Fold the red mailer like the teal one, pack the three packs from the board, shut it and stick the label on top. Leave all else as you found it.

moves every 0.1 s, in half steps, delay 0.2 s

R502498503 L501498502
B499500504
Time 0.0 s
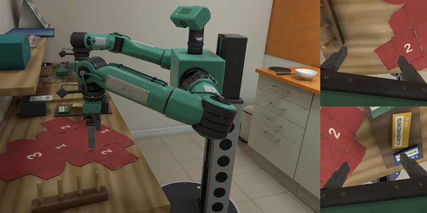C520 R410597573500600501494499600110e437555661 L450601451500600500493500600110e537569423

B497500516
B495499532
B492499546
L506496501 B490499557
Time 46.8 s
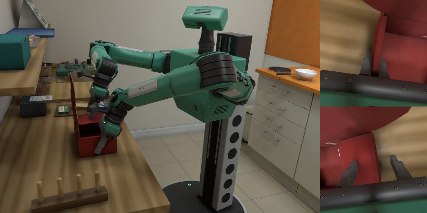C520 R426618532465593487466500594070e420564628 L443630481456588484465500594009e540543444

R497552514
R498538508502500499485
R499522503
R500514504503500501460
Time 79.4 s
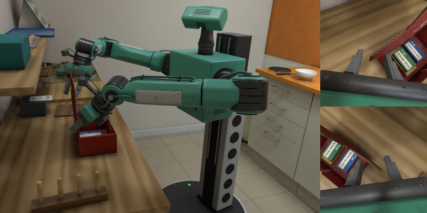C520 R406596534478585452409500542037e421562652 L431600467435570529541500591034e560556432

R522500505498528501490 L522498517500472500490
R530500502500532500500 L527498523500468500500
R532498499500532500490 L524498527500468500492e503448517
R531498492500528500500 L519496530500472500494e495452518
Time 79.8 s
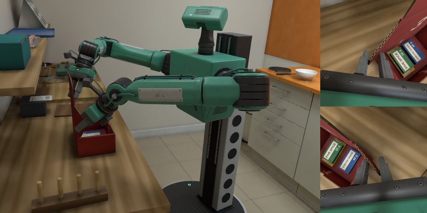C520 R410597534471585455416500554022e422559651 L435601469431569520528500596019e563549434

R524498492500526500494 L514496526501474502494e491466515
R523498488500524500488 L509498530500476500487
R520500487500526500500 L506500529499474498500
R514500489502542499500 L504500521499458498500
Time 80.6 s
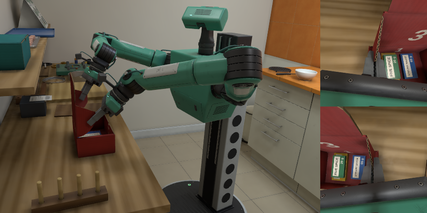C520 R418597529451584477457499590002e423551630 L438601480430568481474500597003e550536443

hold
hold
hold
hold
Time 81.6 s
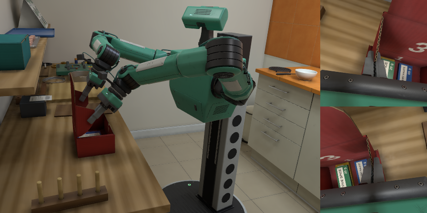C520 R419597528448584487475500597002e423550625 L438601482435569468455500590002e544533446

R512506504493504511500 L508504505496498512500
R519514507490500525500 L513514506490502525500
R525522513487494536500 L518520505485508536500
R527528513486492545500 L519526504481510541500e502560473
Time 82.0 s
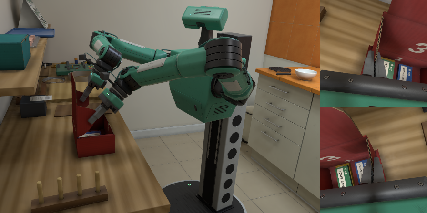C520 R420597528442580485476501597002e424549624 L438601483430563465455499589002e545536445

R526532515486492545500 L518526505480510543500e496566474
R520532513487492544500 L515526505481508541500e489570479
R519528512489494535514 L509522504483508532500e493574481
R519516512494496520500 L507512503488506519500e500552486
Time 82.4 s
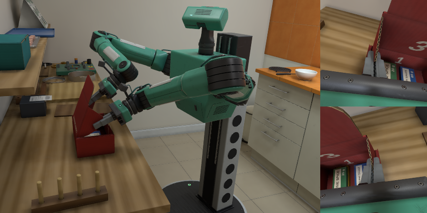C520 R426603530420553473470502595002e424550621 L442607483412531464461498592003e544551439

R525498513498498504521e505490492 L502502503496502505500e500520496
R545468533497502495500e517450501
R562450553493506485500e517444520
R550442572486514466500
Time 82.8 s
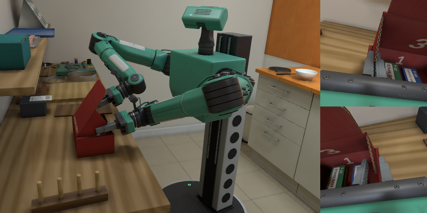C520 R430604533414541469467502594025e425547619 L443609484408518465464499593002e545557437

R524440579479524447503 L501498502
R503432553475536442500
R492424514475544445500
R491418489475548449500
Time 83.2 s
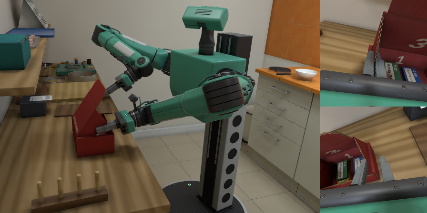C520 R439592547425560473483521596028e425542636 L443609484408518465464499593002e545557437

R491416482475550452504
R491418478475550452500
R488426470476550454512e509480480
R488456439480552461500e518462451
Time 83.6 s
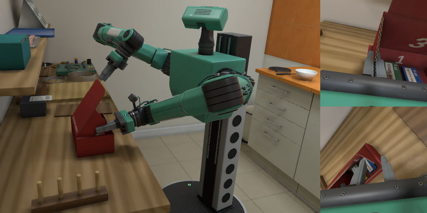C520 R437575545445582483528537588032e426540636 L443609484408518465464500593002e544557437

R490486405486556466512e520470412
R491500388490556469500e517492388
R489504389491554470509
R490506405491548475500
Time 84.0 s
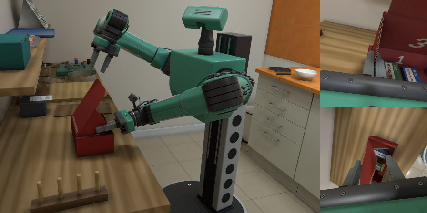C520 R434567530466593490570533563056e430534620 L443609484408518465464500593002e544557437

R494506426491538482500
R496502460494520490500
R500500488498506497500
hold
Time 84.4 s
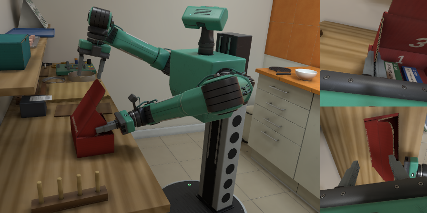C520 R432568510480598493591521535065e434536604 L443609484408518465464500593002e544557437

hold
hold
hold
R500498504
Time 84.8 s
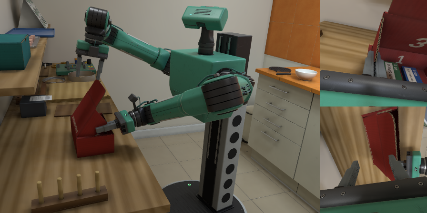C520 R432568510481598493592521534065e434536603 L443609484408518465464500593002e544557437

R502498506
hold
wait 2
R503530486501500497500
R506558475500502496500
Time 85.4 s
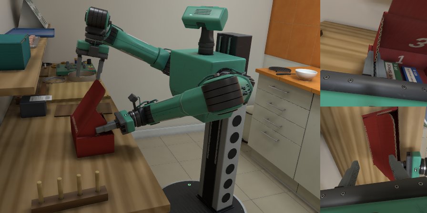C520 R432568510481598493592521534065e434536604 L443609484408518465464500593002e544557437

R520556487498502504500
R538538507494500513500
R541532517
R533538515500500500500
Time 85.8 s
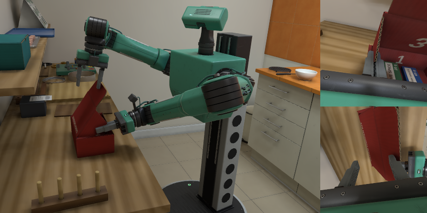C520 R434578507479598492592522533064e432540603 L443609483408517465464499593002e544558437

R521548511503500493500
R514552508
R506550506495498515500
R497544502490498530500
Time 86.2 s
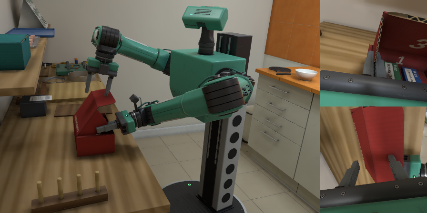C520 R440586509479597492592523533064e430544603 L444609484408516466465499594003e545558437

R488538500498500508500
R481536496508500476500
R474538493516500454500
R474536493518500446500
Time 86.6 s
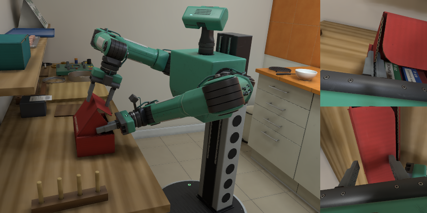C520 R439595509472595490590530533065e429548603 L444609484408518465464499593002e545557437

R486522497513500464500
hold
hold
R500502504500500500497
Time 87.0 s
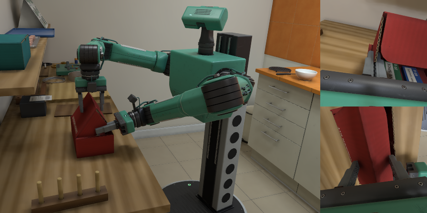C520 R435601507501600501594498534066e428555599 L443610483408519464464499593002e544557437

R499502503499500498496
hold
L502496503499500503514
L509494506
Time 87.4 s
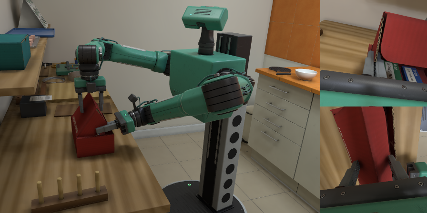C520 R435601507501600500594499534063e428556599 L443610483408519465464499593002e544557437

L521494511499502503510
L543490516498502504500
R502504503500500500503 L562484515497504502504
R507510503499500503500 L571472481499504484500
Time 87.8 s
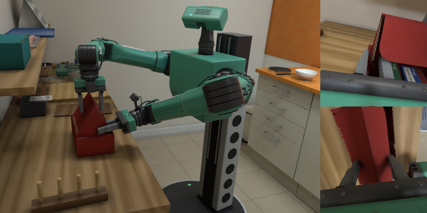C520 R435601507502600500594499534062e428556599 L446608485408517465464499593023e547558436

R510518505499500506500 L574464441504504465504e654472471
R513524506496500509497 L578458425506504456500e679474480
R514528508495500515500 L574460430505504459500e658494492
R511530507493500519500 L545474460503502475500e593506498
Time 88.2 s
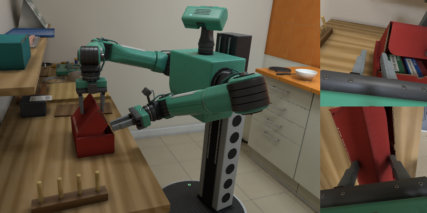C520 R436603508498600499594503534066e428556601 L462602477411532467467505594031e576553431

R509528506491500520500e498494508 L514492489
R507526507491500520500 L498500501501500497500
R507526507493500519510
R513522509499500503500
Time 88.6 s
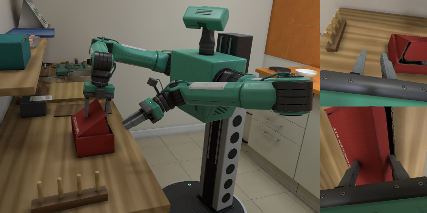C520 R438608508482598493592519534065e427554603 L470598470417546470470508595031e588554431

R514518508507502484522
R516518511508500476500
R518516510507500477504
R515518509507500481500
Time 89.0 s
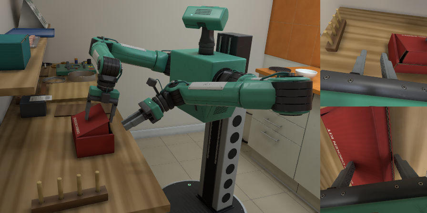C520 R441612509483598494593518533090e427556603 L470598469417547470470507595031e588554431

R511518507506500487500
R506518506
R503518505
R502514503
